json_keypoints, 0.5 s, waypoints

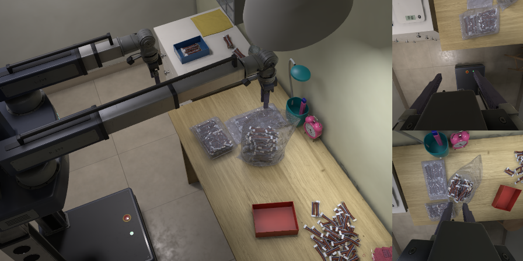R 923 -134 1089, 1 0 -100, -17 -99 0, 24. L 561 170 1089, 0 0 -100, 0 -100 0, 80. Camera 376 -1064 2342, 16 58 -80, 93 -36 -8
{"right": {"points": [922.2, -133.5, 1209.0, 926.9, -112.0, 1089.0, 919.3, -155.6, 1089.0]}, "left": {"points": [560.9, 169.6, 1209.2, 560.7, 119.6, 1089.2, 560.8, 219.6, 1089.2]}}

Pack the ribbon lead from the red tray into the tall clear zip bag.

{"done": true}
